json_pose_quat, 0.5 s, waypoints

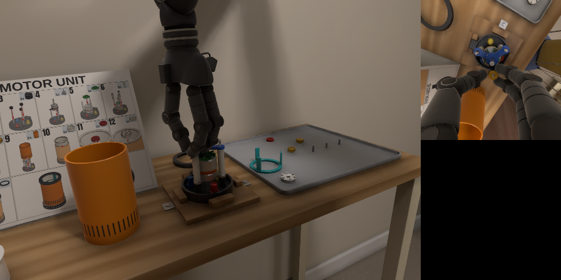R 549 -18 131, -1 -1 -100, -100 -1 1, 14, tips 0 -19 177, 15 18 179, -15 17 178. Base. Camera 163 308 307, 68 -66 -32, -71 -70 -7
{"arm": {"position": [0.549, -0.018, 0.131], "rotation": [0.005, 0.710, -0.704, 0.000], "gripper": 0.014, "thumb": [0.000, -0.019, 0.177], "index": [0.015, 0.018, 0.179], "middle": [-0.015, 0.017, 0.178]}, "base": [0.000, 0.000, 0.000]}

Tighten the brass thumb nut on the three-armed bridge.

{"arm": {"position": [0.550, -0.018, 0.130], "rotation": [0.005, 0.693, -0.721, -0.001], "gripper": 0.000, "thumb": [0.000, -0.002, 0.168], "index": [0.015, 0.002, 0.172], "middle": [-0.015, 0.001, 0.172]}}
